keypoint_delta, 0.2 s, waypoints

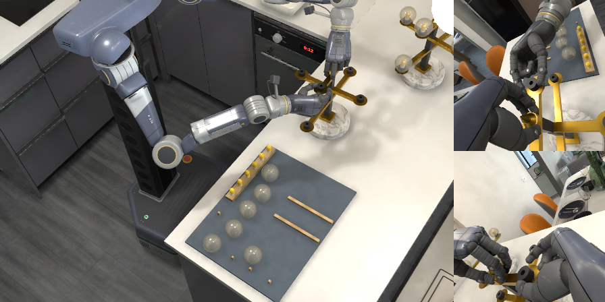R 197 1360 1233, 54 25 80, 83 0 -56, 17, tips 15 24 125, 15 69 126, 6 43 74, -10 41 66, -22 40 59. L 232 1353 1300, 0 100 0, 19 0 98, 15, tips 15 -31 123, 25 -59 125, 6 -64 125, -10 -43 56, -22 -42 51. Base. Camera 1614, -6 80 59, 100 8 0

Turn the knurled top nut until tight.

R501500500504500497496500502t500502500i500500500m500500500r500500500l500500500 L502498500493500488505500512t502501500i500499500m500499500r500501500l501501501 B500500500
